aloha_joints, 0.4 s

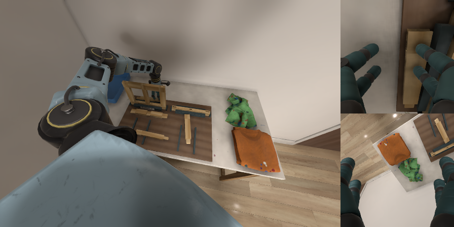R joints 163 17 -137 68 -25 109 122, 413 -157 615, 0 0 -100, 0 100 0, 112, tips 19 -66 131, 19 66 131, -19 66 131, -19 -66 131. L joints 81 62 -115 65 102 -58 32, 483 489 49, 0 -1 -100, -85 -53 0, 50, tips 19 33 131, 19 -33 131, -19 -33 131, -19 33 131. Torso joints 773. Base. Head 41 56. Camera 108 48 660, 42 36 -83, 65 -76 0
[1.408, 1.079, -2.001, 1.127, 1.773, -1.019, 0.563, 0.44, 0.019, 0.033, 0.131, 0.019, -0.033, 0.131, -0.019, -0.033, 0.131, -0.019, 0.033, 0.131, 2.850, 0.290, -2.384, 1.179, -0.434, 1.909, 2.129, 1.00, 0.019, -0.066, 0.131, 0.019, 0.066, 0.131, -0.019, 0.066, 0.131, -0.019, -0.066, 0.131, 0.773, 0.000, 0.000, 0.000, 0.710, 0.979]

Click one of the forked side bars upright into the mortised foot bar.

[1.387, 1.064, -1.999, 1.105, 1.776, -1.000, 0.560, 0.45, 0.019, 0.033, 0.131, 0.019, -0.034, 0.132, -0.019, -0.034, 0.132, -0.019, 0.034, 0.132, 2.847, 0.286, -2.383, 1.173, -0.434, 1.910, 2.128, 1.00, 0.019, -0.066, 0.131, 0.019, 0.066, 0.131, -0.019, 0.066, 0.131, -0.019, -0.066, 0.131, 0.773, 0.000, 0.000, 0.000, 0.707, 0.978]
